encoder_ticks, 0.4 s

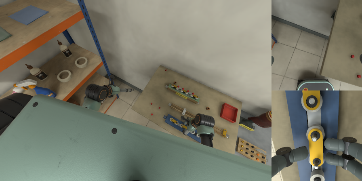R joints -17 13 102 13 -84 18, 317 -302 893, 0 1 -100, 97 -26 -1, 21, tips 0 -20 130, 12 18 130, -12 19 131. L joints -28 4 138 12 -72 96, 393 204 1095, 60 -17 -78, -2 -98 20, 126, tips 0 75 145, 12 -74 147, -12 -74 147. Torso joints 945. Base. Camera 112 18 1687, 44 13 -89, 29 -96 0
1851,2200,3208,2199,1087,2249,21,0,-20,130,12,18,130,-12,19,131,1727,2091,3622,2185,1226,3140,126,0,75,145,12,-74,147,-12,-74,147,945,0,0,2048

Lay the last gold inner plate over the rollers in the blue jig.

1845,2230,3256,2227,1048,2246,22,0,-20,130,12,19,130,-12,19,131,1727,2091,3622,2184,1226,3140,126,0,75,145,12,-74,147,-12,-74,147,945,0,0,2048
